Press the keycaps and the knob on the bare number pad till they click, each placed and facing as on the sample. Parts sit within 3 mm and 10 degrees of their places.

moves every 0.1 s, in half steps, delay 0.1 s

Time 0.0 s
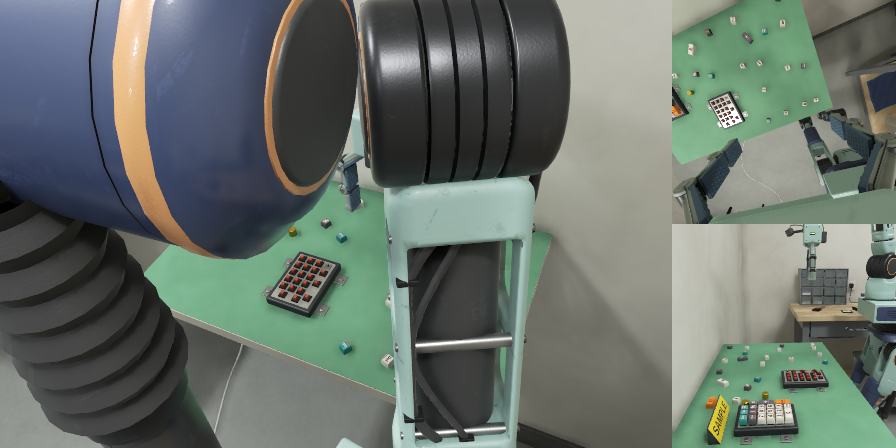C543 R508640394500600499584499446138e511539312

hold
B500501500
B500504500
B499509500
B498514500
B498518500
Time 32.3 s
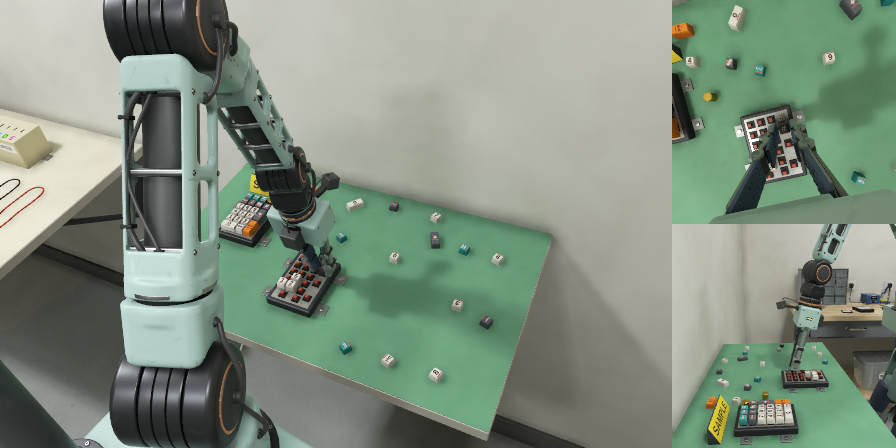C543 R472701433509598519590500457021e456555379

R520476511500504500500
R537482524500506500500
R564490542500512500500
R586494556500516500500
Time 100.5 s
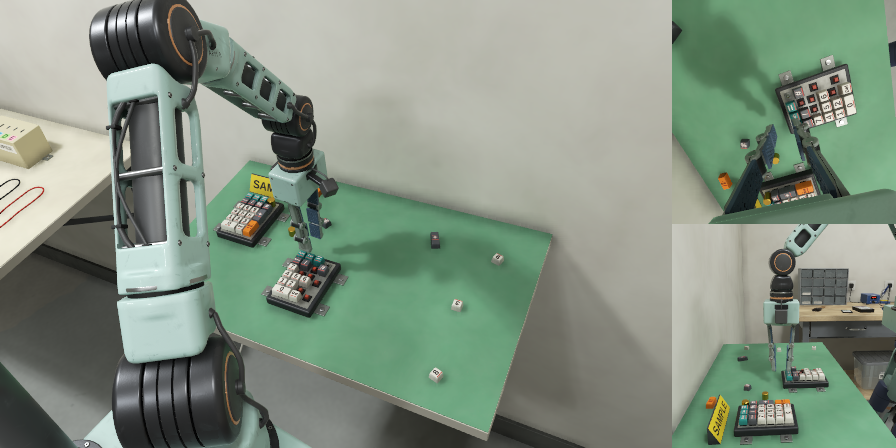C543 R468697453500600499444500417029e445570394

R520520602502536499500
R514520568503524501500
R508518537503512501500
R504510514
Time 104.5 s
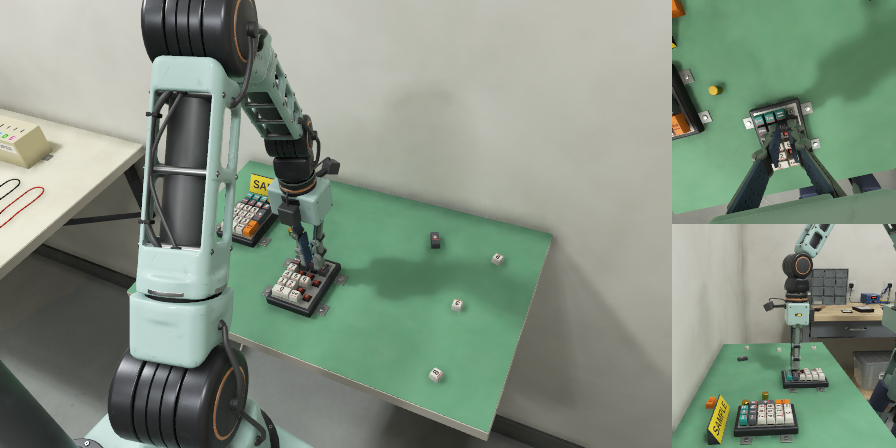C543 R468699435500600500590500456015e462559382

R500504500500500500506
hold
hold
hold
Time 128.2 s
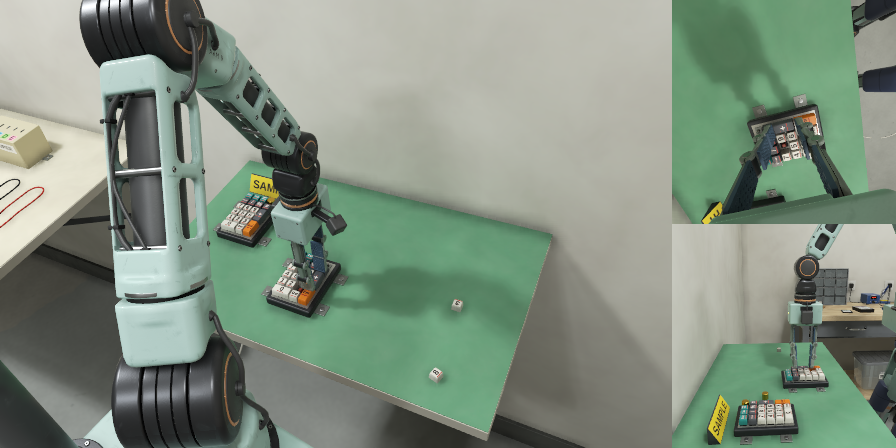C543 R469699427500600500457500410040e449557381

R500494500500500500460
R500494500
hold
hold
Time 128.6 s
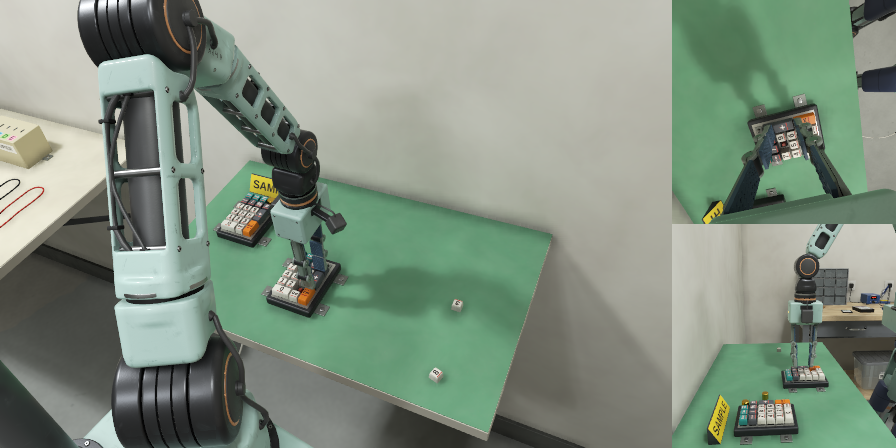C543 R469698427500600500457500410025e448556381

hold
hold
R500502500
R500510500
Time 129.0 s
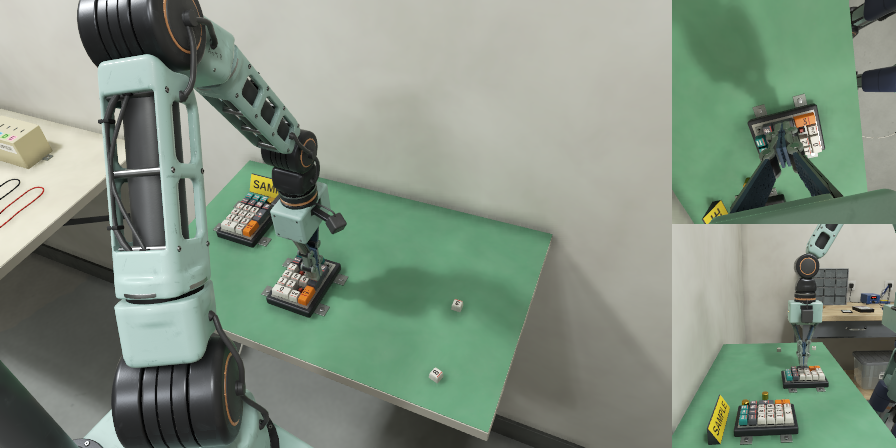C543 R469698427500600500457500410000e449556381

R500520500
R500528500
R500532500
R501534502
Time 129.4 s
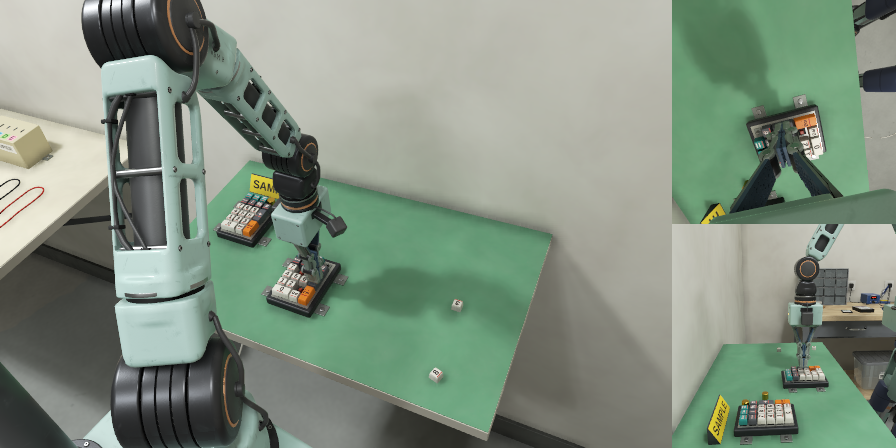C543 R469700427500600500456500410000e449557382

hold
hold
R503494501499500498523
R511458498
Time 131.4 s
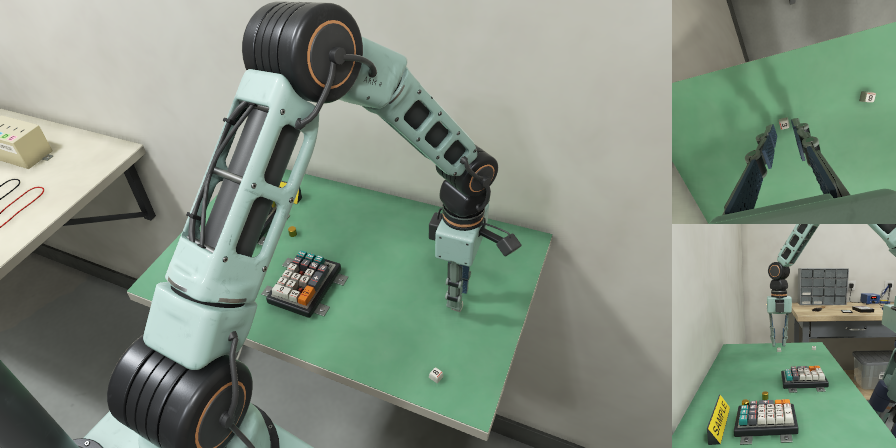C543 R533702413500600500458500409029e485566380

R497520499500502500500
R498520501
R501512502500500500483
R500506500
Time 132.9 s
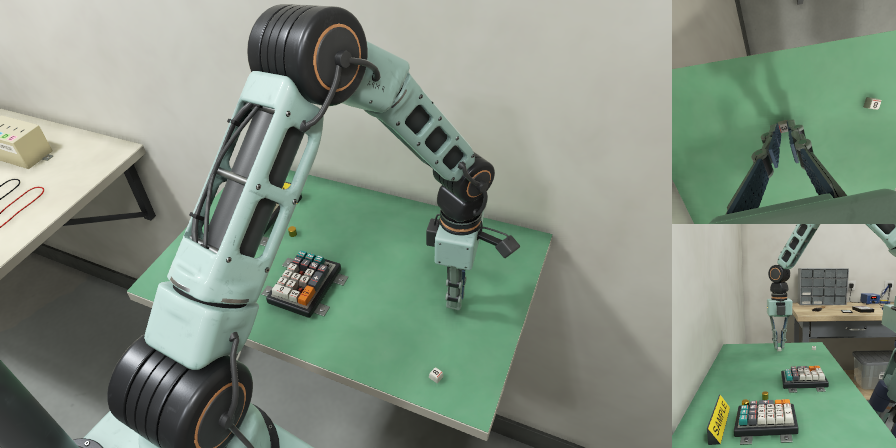C543 R532704413500600500471500404015e486566380

R428478512499396498500
R409478514499394498500
R394478518498394501500
R392478517498396501500
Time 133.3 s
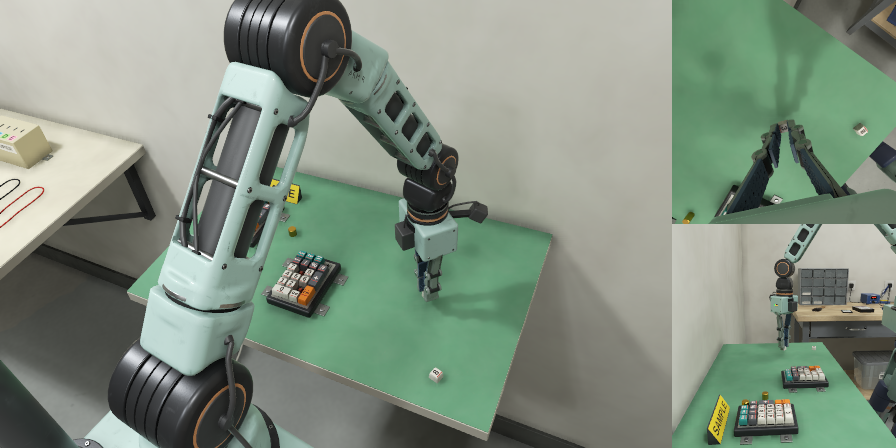C543 R517699415501600500544500410015e482559374

R392482517498396501500
R391484515500394500500
R391488515498394501500
R393490516498396501500
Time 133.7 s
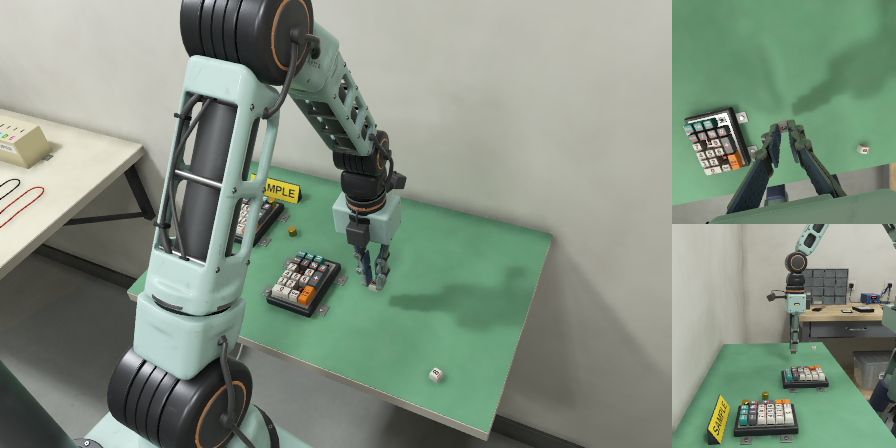C543 R493695419501600500595499469015e475553370

R392496517499394503500
R401500514499394503500
R421506511500394500500
R438510509500398500500
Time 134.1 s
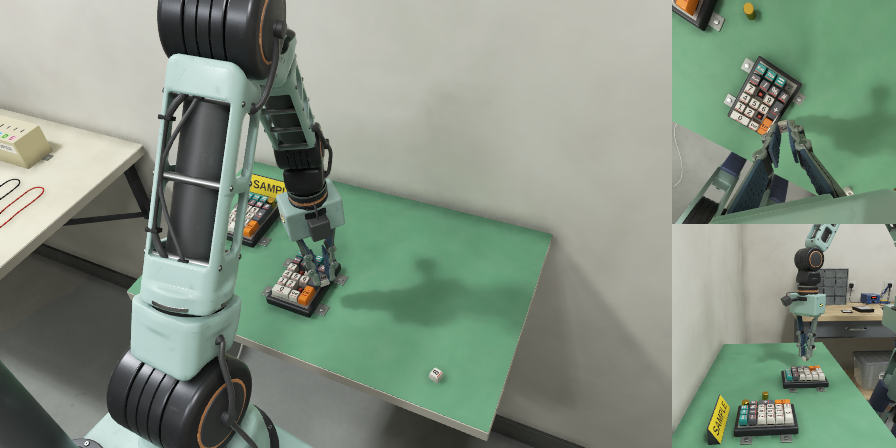C543 R471693422500600500589500546015e471552370

R462512506500420500500
R483510503501446502500
R496504500501474502500
hold
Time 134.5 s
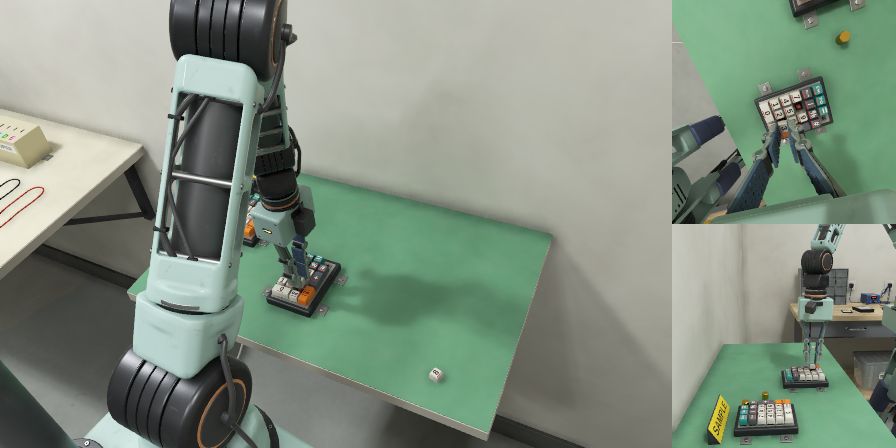C543 R462695423500600500544500590015e472554372

R498500501500500500500
hold
R500502500
R502510499
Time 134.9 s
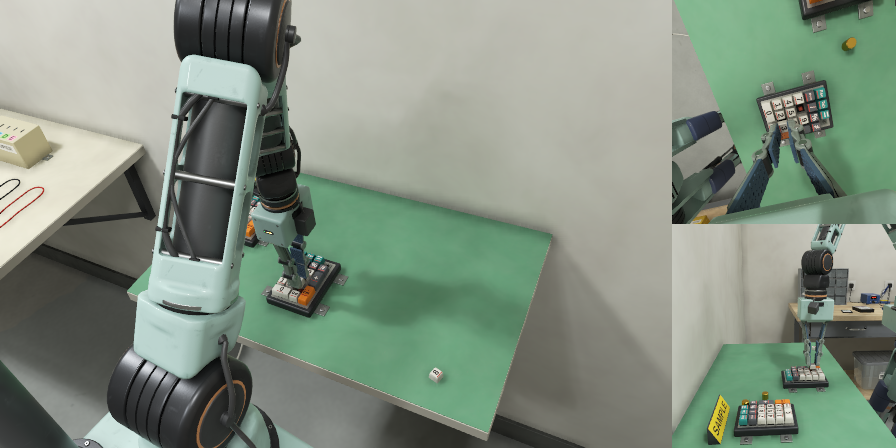C543 R462695423500600500543500590015e472554373

R499518498
R500518500
R501514502500500500500
R502508499
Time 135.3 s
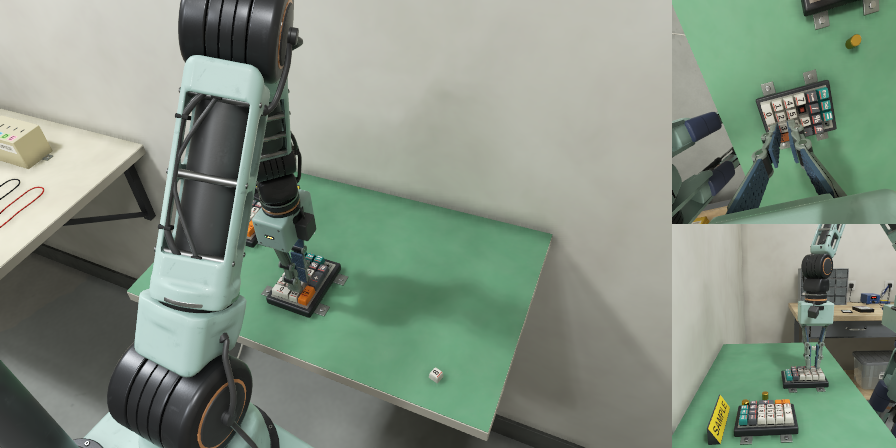C543 R462698423500600500544500590015e473555375

R500504500500500500506
hold
hold
hold
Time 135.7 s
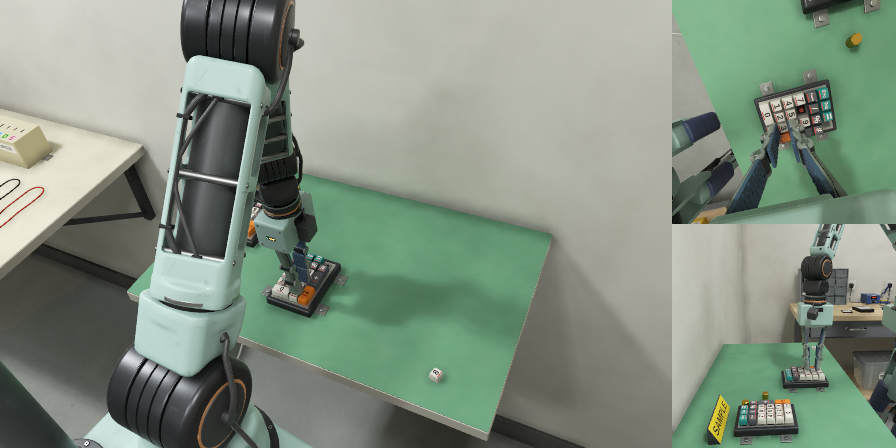C543 R462699423500600500543500590021e473556375

hold
R499498498
R499494498500500500479
hold
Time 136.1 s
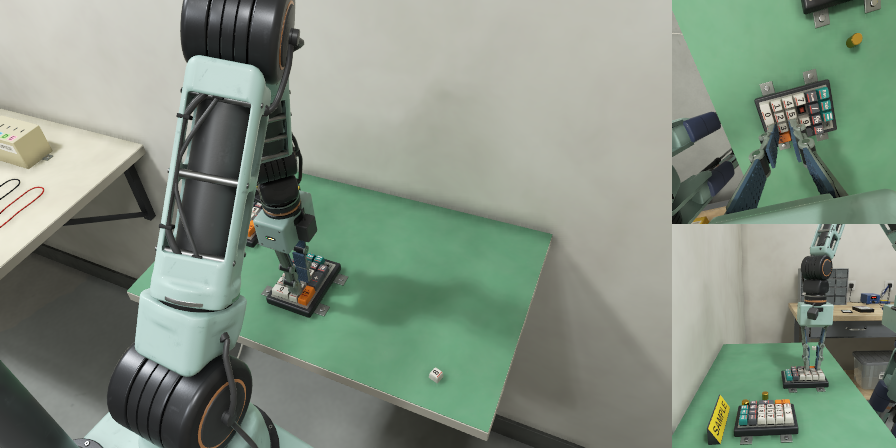C543 R462699423500600500543500590020e473556375

hold
hold
hold
hold
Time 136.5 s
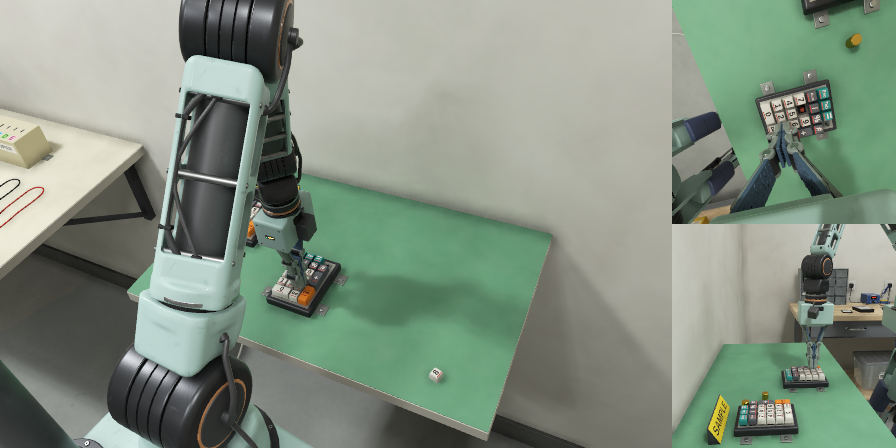C543 R462698423500600500543500590000e473555375

hold
R500510500
R500522500
R500528500
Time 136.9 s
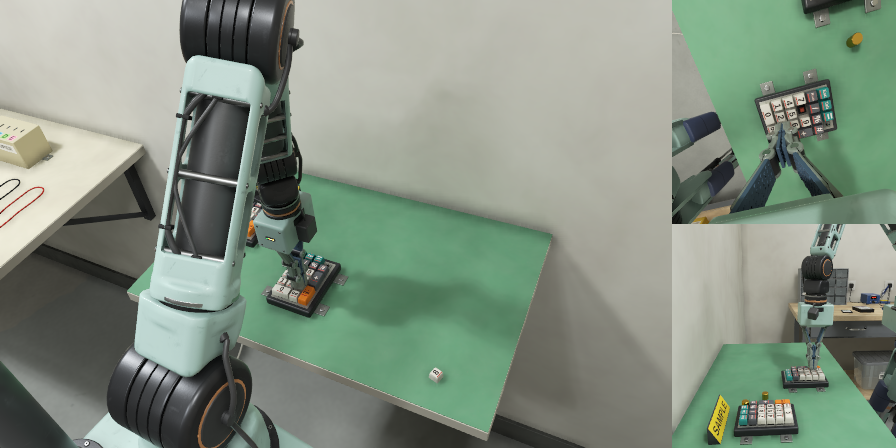C543 R462700423500600500543500590000e473556375

R498532501
R498536501
hold
hold
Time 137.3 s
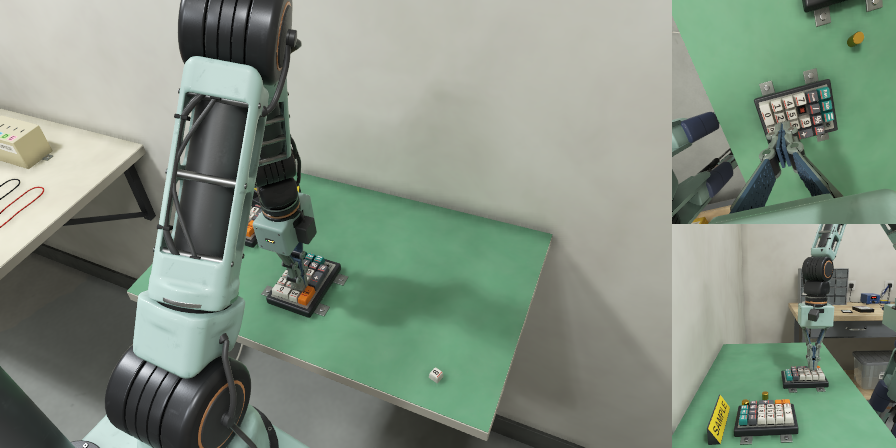C543 R462700423501600500543499590000e472556377

R500514500499500503523
R502492499
R513478490
R529470474501504502500
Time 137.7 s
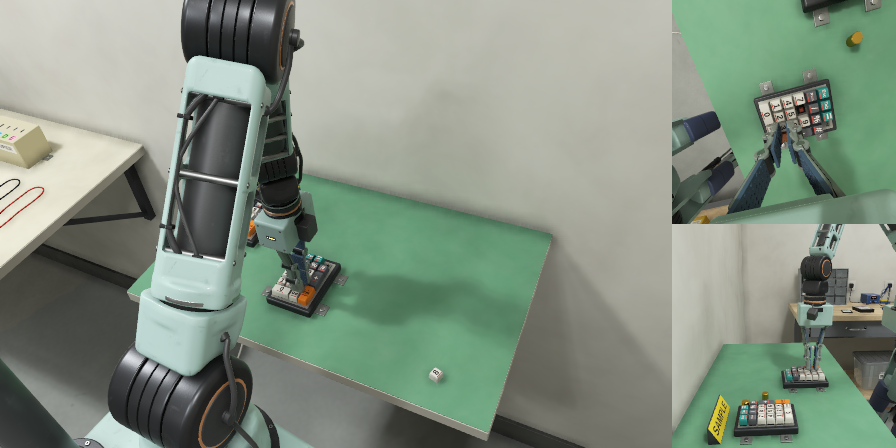C543 R463698422500600500543500590025e473555374

R557474455501508502500
R581486436500510500500
R599496424500512500500
R603504419500516500500
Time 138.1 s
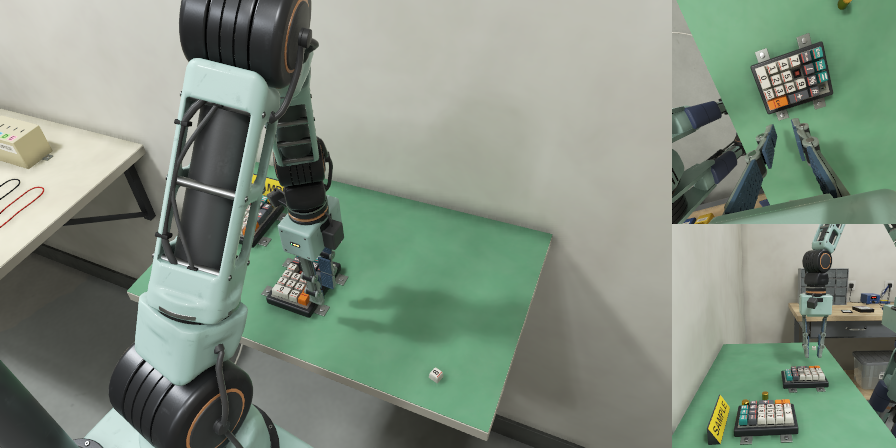C543 R479694409500600500550500587029e479550362

R607510417499518498500
R605514418499518498500
R607516417497516499500
R605518418497516499500
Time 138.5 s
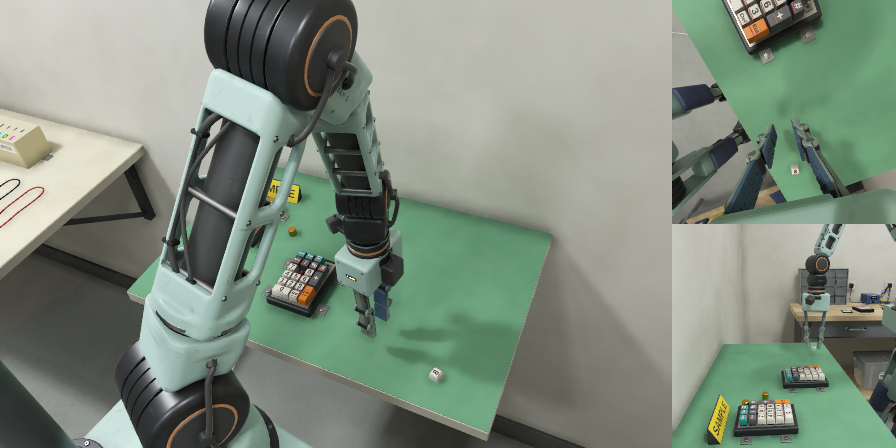C543 R502697392499600500561500580029e488550351

R594520427499514498500
R579518437499510498500
R552516458
R527512479499502498500
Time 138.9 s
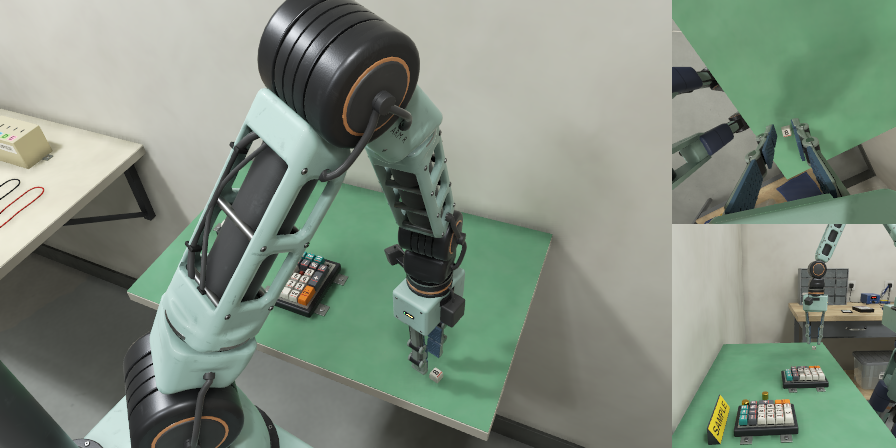C543 R518700379499600500566500575029e496552345

R509508495
R502502499
hold
hold
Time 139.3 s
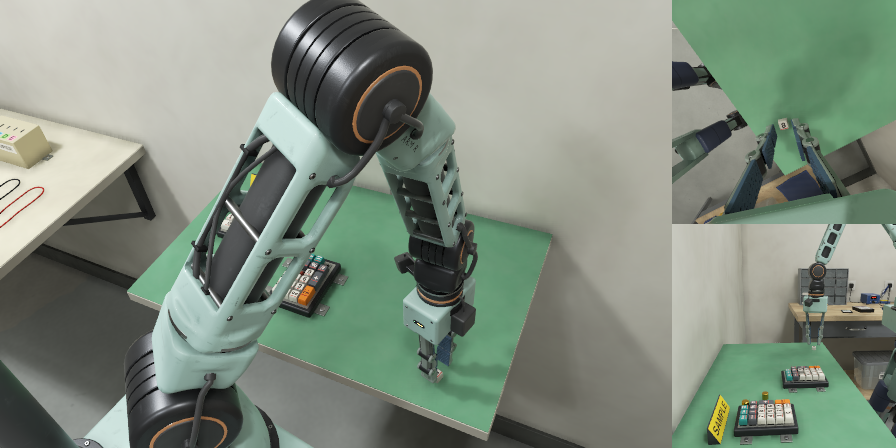C543 R520702377500600500567500574029e498553344

R500510500
R500522500
R500522500
R501514502500500500483
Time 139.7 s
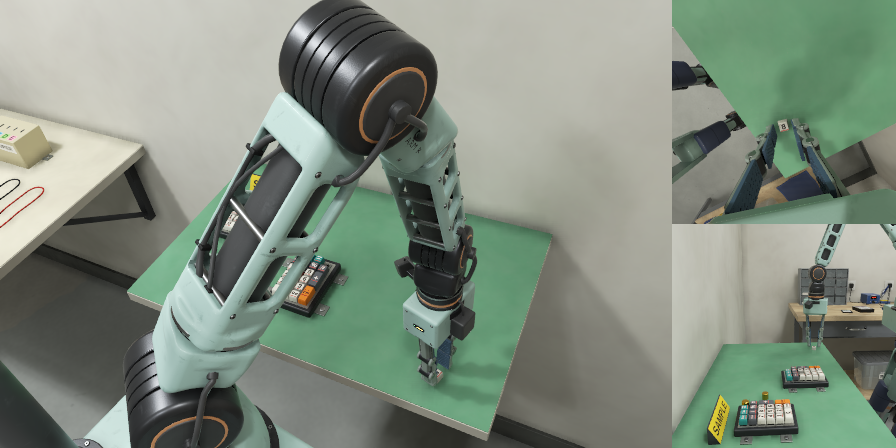C543 R520705377500600500567500574029e500555347

hold
hold
hold
hold
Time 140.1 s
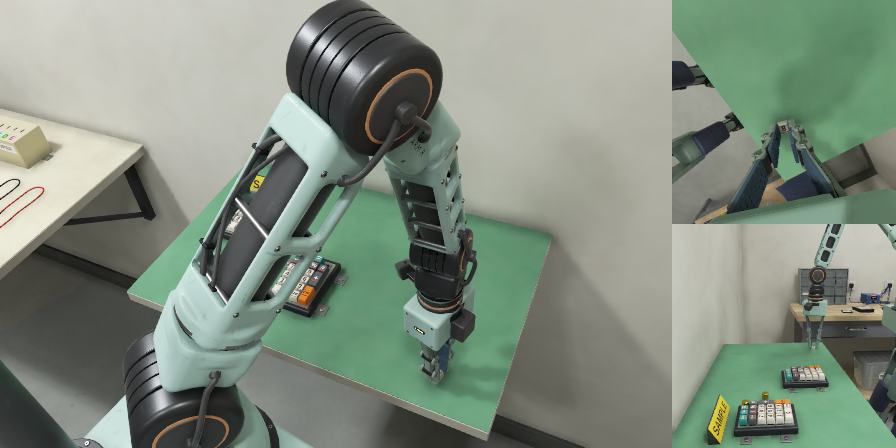C543 R520706378500600500567500574016e500556347

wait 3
R498498501
R493488504500504500500
R486478513500508500500
R466472534500518500500
R443474554500530500500
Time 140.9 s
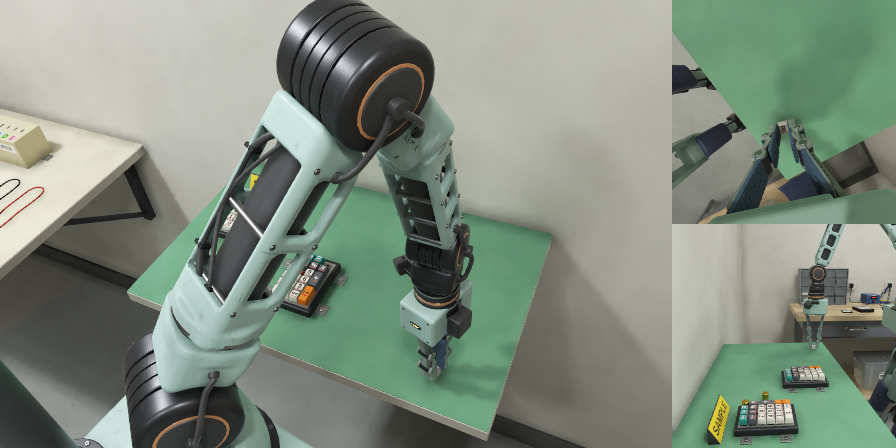C543 R518702380500600500570500571016e496553348

R423474575500544500500
R410474587501556502500
R402476594501564502500
R402480594501568502500
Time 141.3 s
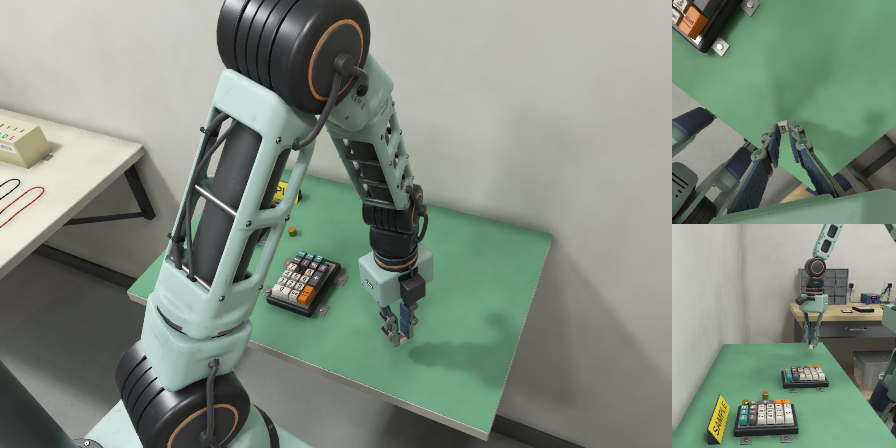C543 R501697396500600500591500542016e481550359

R402484594503570501500
R399488593501568502500
R401494592501566502500e448514549
R406498592501562502500e450518550
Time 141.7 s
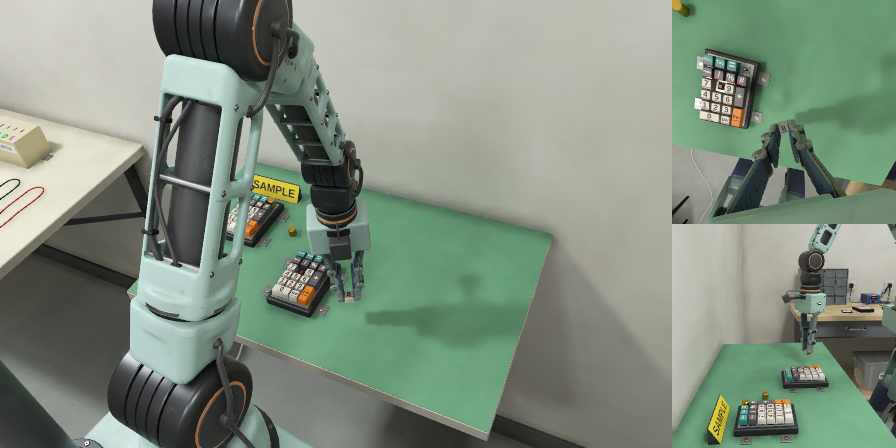C543 R482694413501600499600499499016e470550367

R419504580503550501500
R432508565503538501500
R456510540503524501500
R479510519501512502500
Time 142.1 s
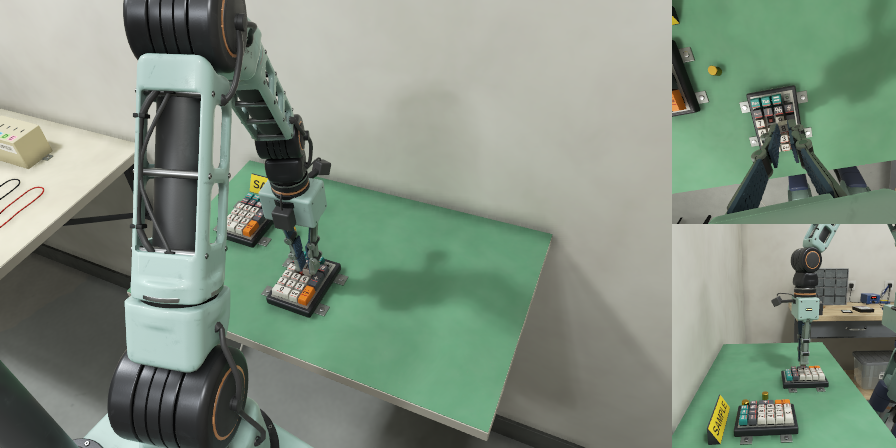C543 R464694430501600499592499462016e460554377

R492506507501504502500
hold
hold
R502500499
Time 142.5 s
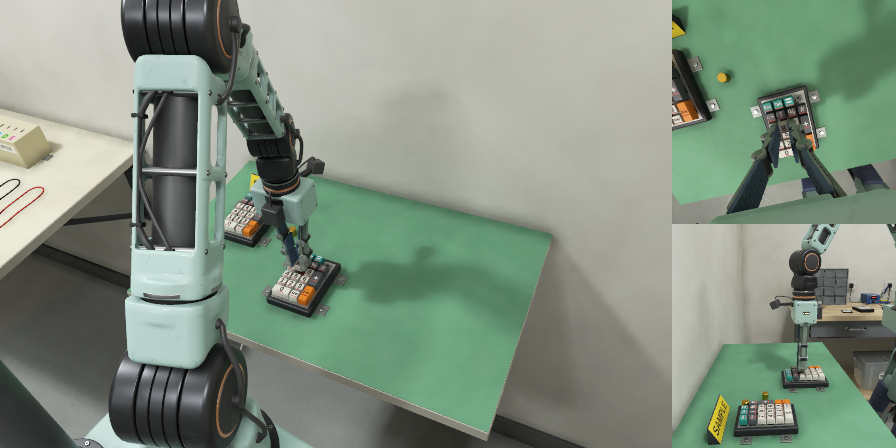C543 R461696433500600500590500457016e458556380

hold
hold
R500508500
R500516500
R500518500
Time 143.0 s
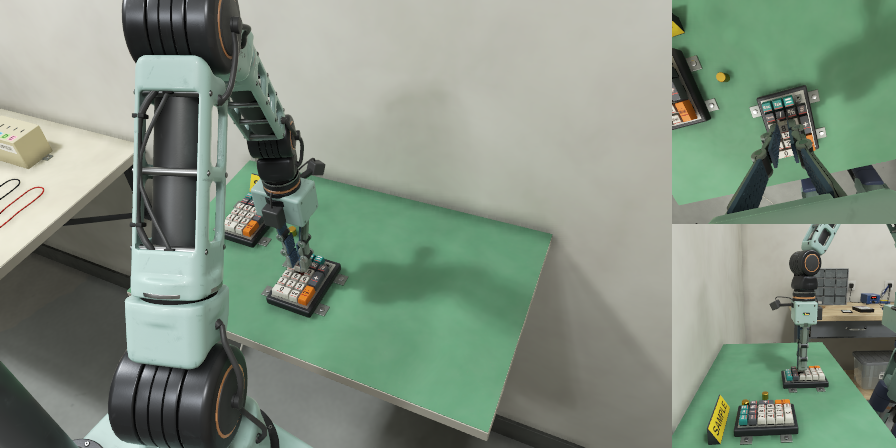C543 R462697433500600500590500457016e459557381

R500514500
R500510500
R500504500500500500510
R500502500500500500505
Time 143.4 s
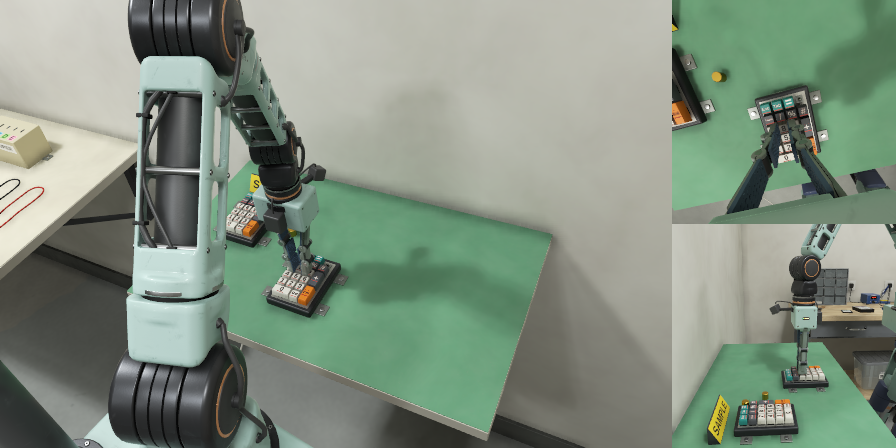C543 R462699433500600500590500457016e459558382

hold
hold
R500502500
R500498500
R500494500500500500480
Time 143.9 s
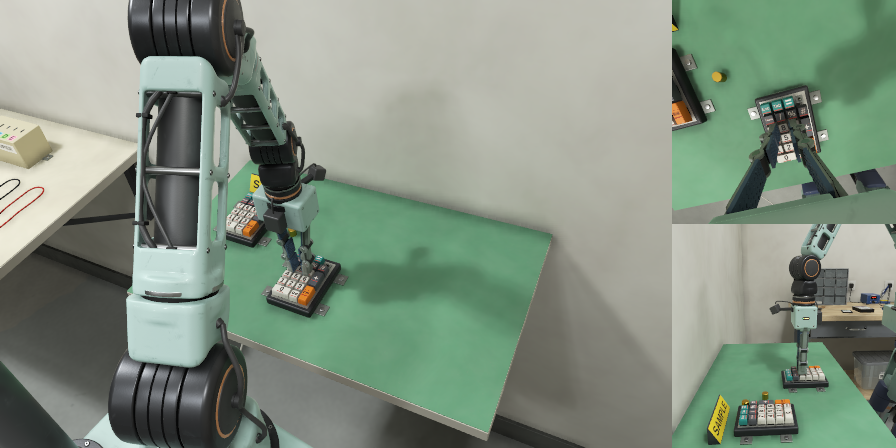C543 R462699433500600500590500457020e459558382

R500494500
R500496500
hold
R500502500
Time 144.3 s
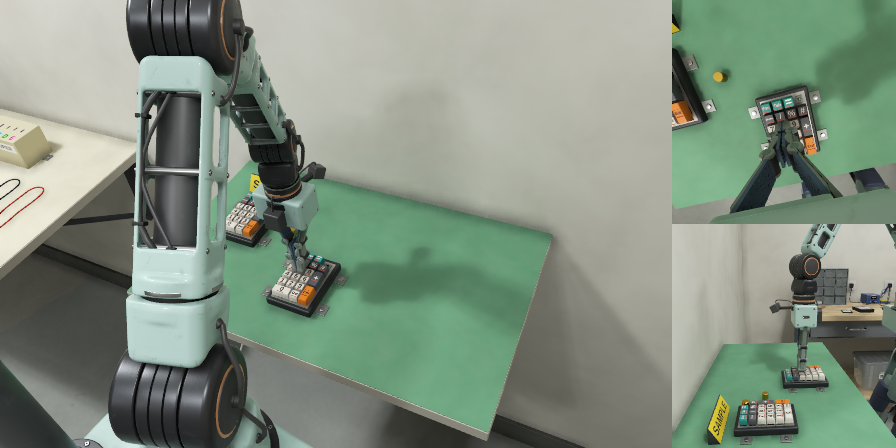C543 R462698433500600500590500457000e459557381

R500510500
R500520500
R501528502
R500532500
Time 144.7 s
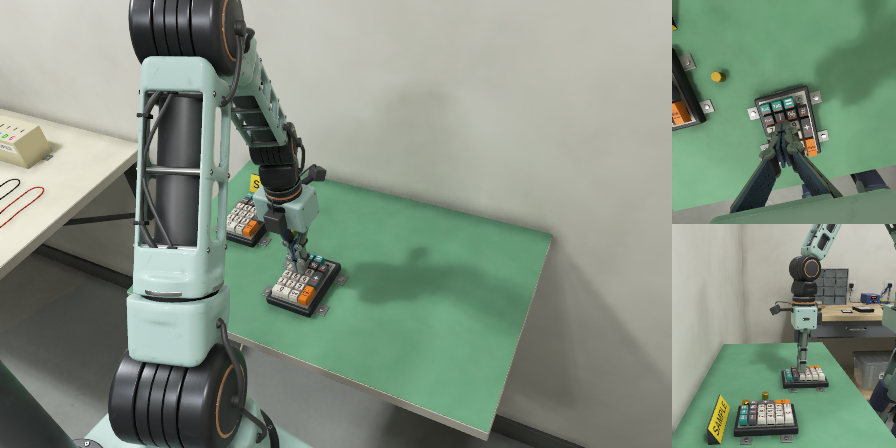C543 R462700433500600500590500457000e459558382

R500534500
hold
R500534500
hold
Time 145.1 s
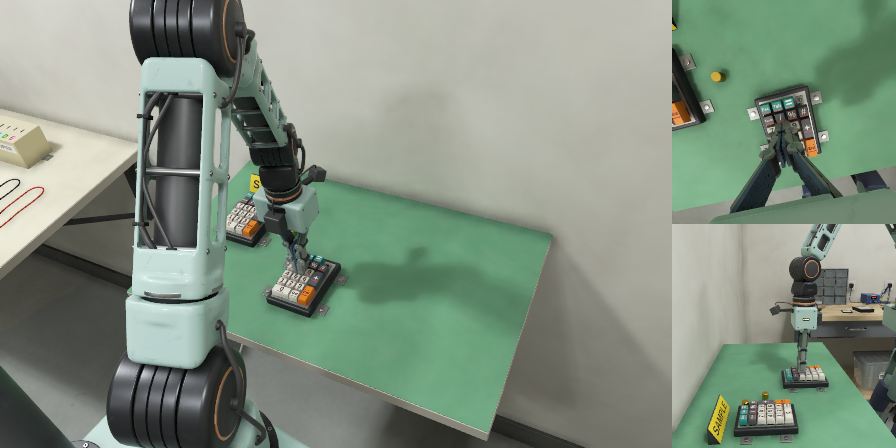C543 R462700433500600500590500457000e459559383

R500530500500500500523
R500512500
R500492504500502500500
R496480521
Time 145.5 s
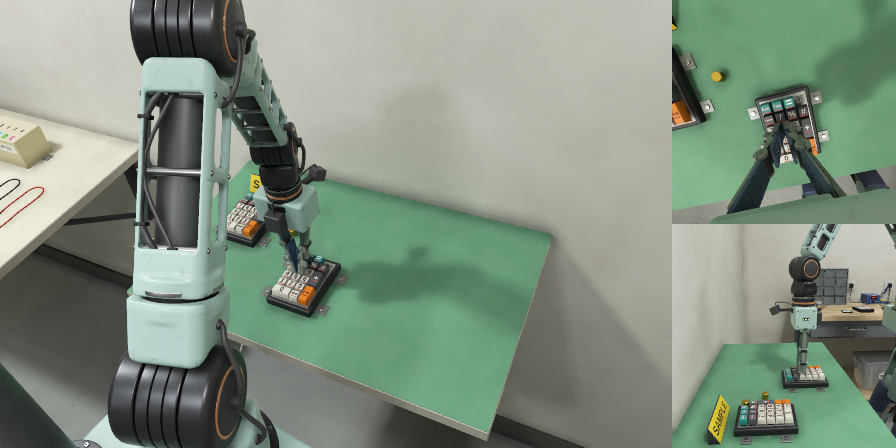C543 R462700433500600500590500457018e459558382

R491472544502504499500
R481484578502508499500
R475498607500510500500
R473512616500510500500
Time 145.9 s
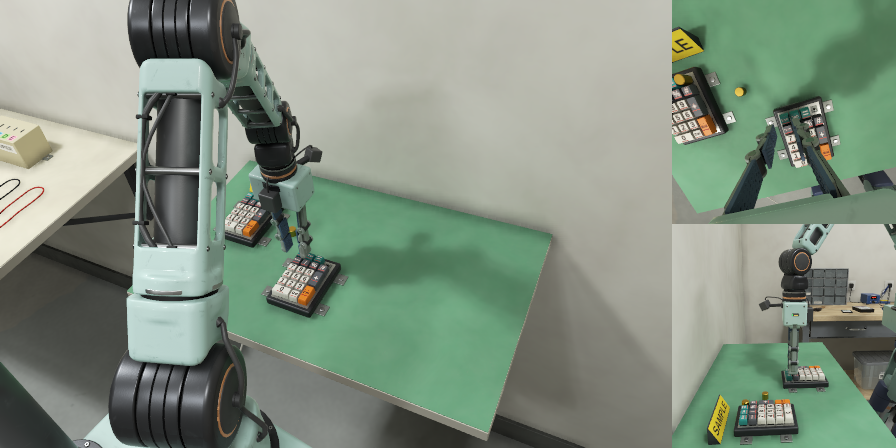C543 R458696449500600500588500452029e456563388

R476520602500510500500
R481522571
R491520540503504501500
R497512515
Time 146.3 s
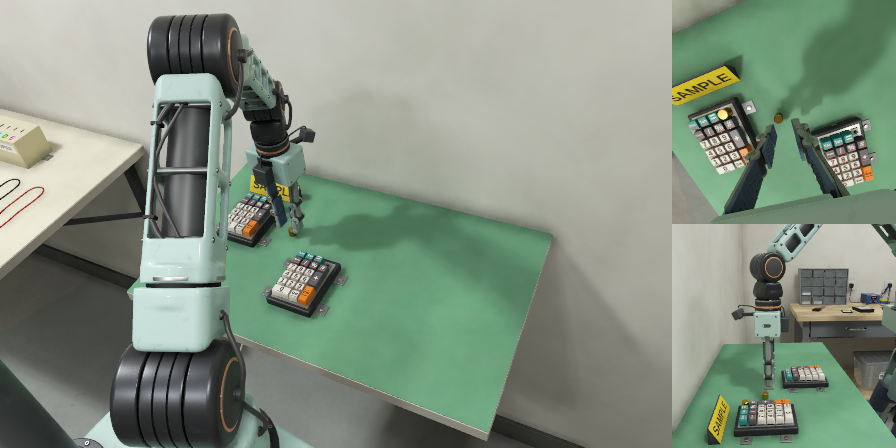C543 R454700465500600499585500447029e454574398

hold
hold
hold
R502508503
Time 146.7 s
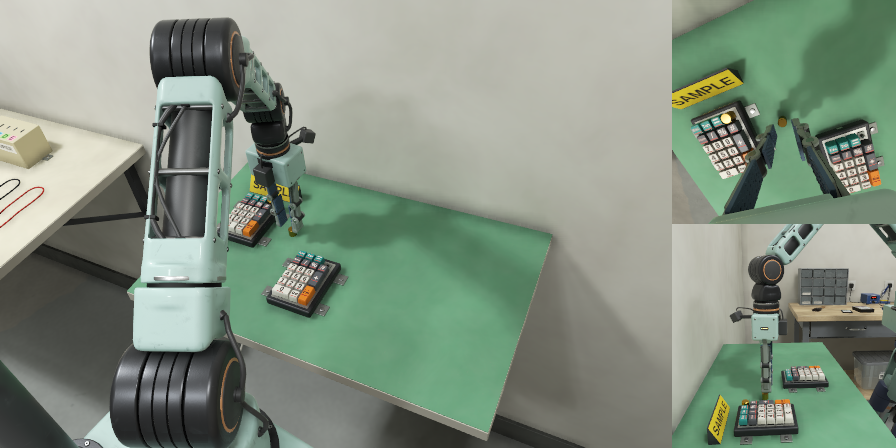C543 R454701466500600500585500447029e454574398

R501514506
R501518506
R499518503
R500516500
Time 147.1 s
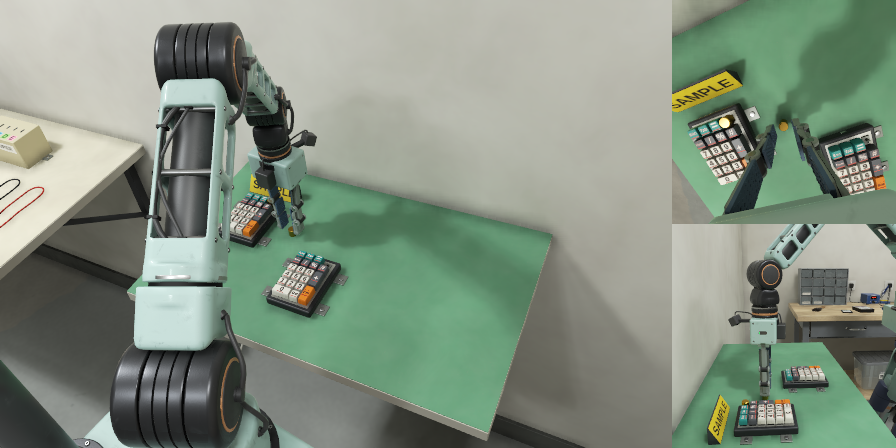C543 R454704467500600500585500447029e454576399

R500510500500498500485
hold
hold
R500500500
